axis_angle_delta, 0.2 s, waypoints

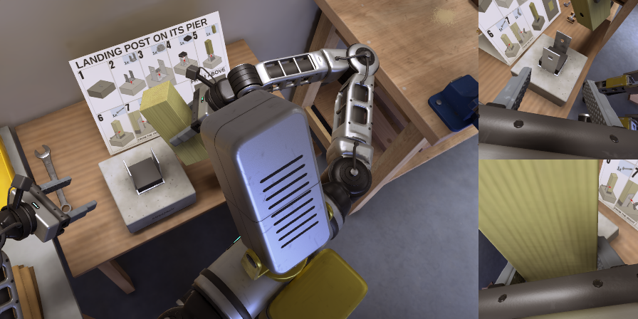R 415 -70 1026, 34 66 -67, 69 -66 -30, 70. L 425 195 1041, 8 -82 -57, -100 -9 0, 71. Base. Camera -3 219 1914, 26 -35 -90, -69 -72 7

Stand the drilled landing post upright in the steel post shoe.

right position: 1.4 4.4 2.4; rotation: 0.43 -0.71 0.56 17.2; gripper: 6.0
left position: 0.0 0.1 0.0; rotation: 0.41 -0.90 0.15 0.4
base: 0.0 0.0 0.0
